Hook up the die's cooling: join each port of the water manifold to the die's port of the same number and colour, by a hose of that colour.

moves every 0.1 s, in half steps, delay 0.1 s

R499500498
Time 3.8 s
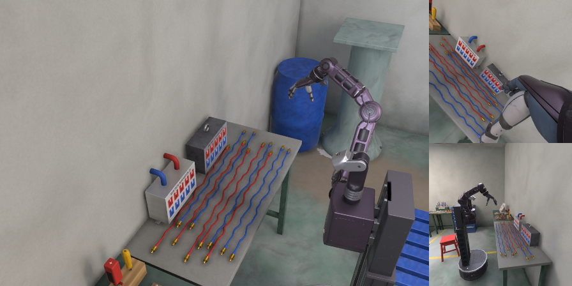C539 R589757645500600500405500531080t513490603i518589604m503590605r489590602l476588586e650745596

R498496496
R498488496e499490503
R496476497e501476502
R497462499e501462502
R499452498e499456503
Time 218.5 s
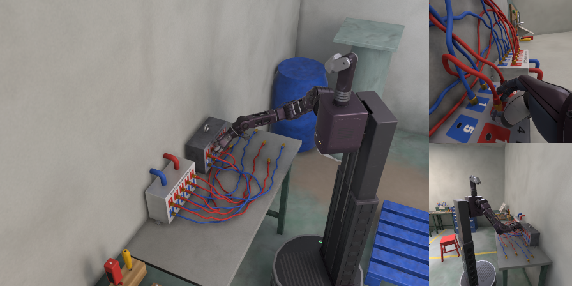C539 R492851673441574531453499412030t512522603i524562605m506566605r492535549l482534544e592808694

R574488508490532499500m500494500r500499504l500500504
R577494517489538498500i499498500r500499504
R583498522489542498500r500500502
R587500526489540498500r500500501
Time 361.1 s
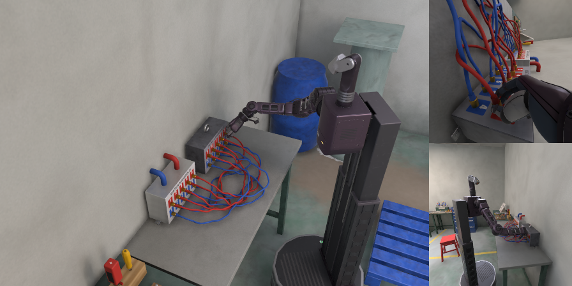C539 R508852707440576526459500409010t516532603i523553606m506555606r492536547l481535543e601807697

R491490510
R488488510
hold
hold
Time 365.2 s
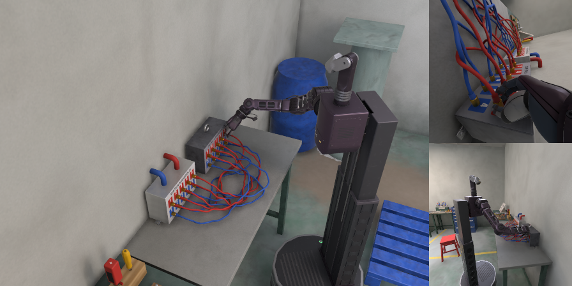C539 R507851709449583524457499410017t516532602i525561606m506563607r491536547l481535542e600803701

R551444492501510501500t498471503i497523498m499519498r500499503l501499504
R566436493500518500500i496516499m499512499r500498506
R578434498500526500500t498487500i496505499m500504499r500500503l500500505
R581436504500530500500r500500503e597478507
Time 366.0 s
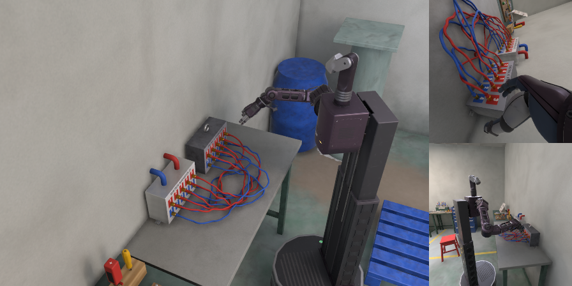C539 R534829710457582538433499426062t513503605i520577605m505577605r491535554l482533549e630795705

R529484507499510499500i500499500r500499501
hold
R499500499
hold
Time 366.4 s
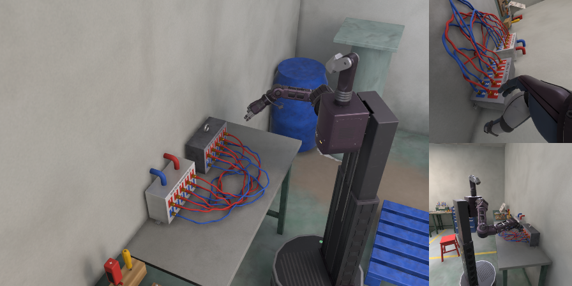C539 R539826712460583540428499430061t513503605i520576606m505577605r491534555l482533550e637795703

hold
hold
hold
hold
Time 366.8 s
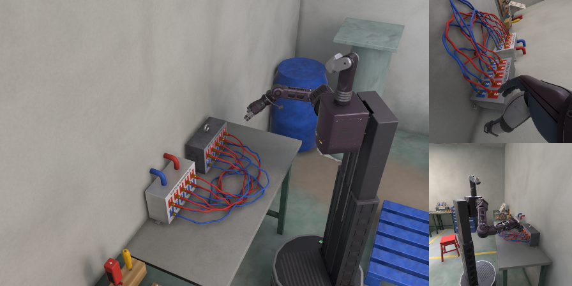C539 R539827712460583540428499430061t513503605i520576606m505577605r491534555l482533550e637795703

R497500497
hold
hold
R498498496
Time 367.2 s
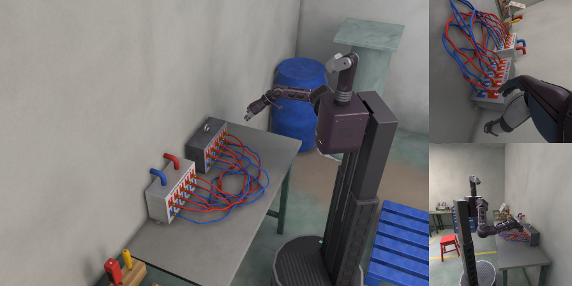C539 R539827712460583540428499430061t513503605i520576606m505577605r491534555l482533550e636795703

hold
hold
hold
hold
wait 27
done
